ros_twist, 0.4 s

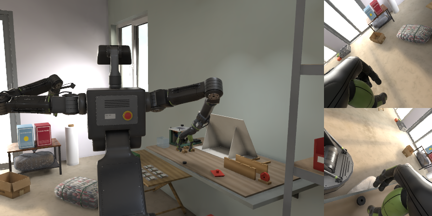R 109 -414 99, 0 -1 -100, 45 89 -1, 38, tips 15 20 124, 24 73 125, 6 73 125, -10 40 66, -22 39 59. L 328 328 310, 1 1 -100, -94 -34 -1, 9, tips 15 -29 124, 15 -64 125, 7 -44 74, -10 -40 66, -22 -39 60. Base. Camera -1391 128 571, 96 -25 -14, -26 -97 0

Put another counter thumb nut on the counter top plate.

right_twist: {linear: {x: -0.003, y: 0.003, z: -0.064}, angular: {x: 0.00, y: 0.00, z: 0.00}}
right_gripper: {position: 0.038}
right_thumb: {thumb_x: 0.000, thumb_y: 0.000, thumb_z: 0.000}
right_index: {index_x: 0.000, index_y: 0.000, index_z: 0.000}
right_middle: {middle_x: 0.000, middle_y: 0.000, middle_z: 0.000}
right_ring: {ring_x: 0.000, ring_y: 0.000, ring_z: 0.000}
right_little: {little_x: 0.000, little_y: 0.000, little_z: 0.000}
left_twist: {linear: {x: -0.001, y: 0.001, z: 0.000}, angular: {x: 0.00, y: 0.00, z: 0.00}}
left_gripper: {position: 0.009}
left_thumb: {thumb_x: 0.000, thumb_y: 0.000, thumb_z: 0.000}
left_index: {index_x: 0.000, index_y: 0.000, index_z: 0.000}
left_middle: {middle_x: 0.000, middle_y: 0.000, middle_z: 0.000}
left_ring: {ring_x: 0.000, ring_y: 0.000, ring_z: 0.000}
left_little: {little_x: 0.000, little_y: 0.000, little_z: 0.000}
cmd_vel: {linear: {x: 0.000, y: 0.000}, angular: {z: 0.000}}
